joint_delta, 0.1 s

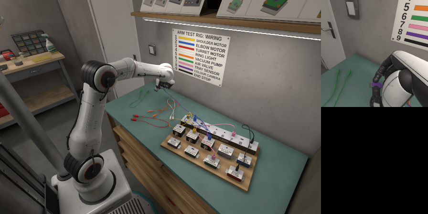R joints -21 24 92 41 44 -42, 638 401 139, -25 46 -85, 89 46 -1, 0, tips 18 52 154, 25 82 158, 9 64 89, -14 62 80, -32 60 72. Torso joints 479. Base. Camera 159 -498 731, 38 70 -60, 85 -52 -7

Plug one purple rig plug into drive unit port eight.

R461539506577440467500t506521489i505480488m500500500r500500500l500501499 B500500500
